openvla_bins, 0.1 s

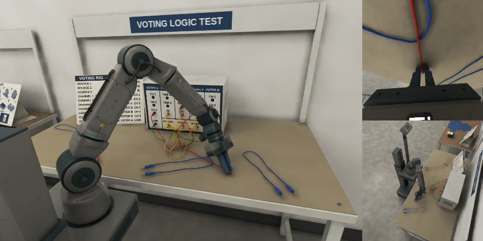R 183 191 891, 36 93 -2, 76 -28 59, 11. Base. Camera 544, -4 -92 -39

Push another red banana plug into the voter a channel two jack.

123 116 127 126 123 125 1 128 128 128
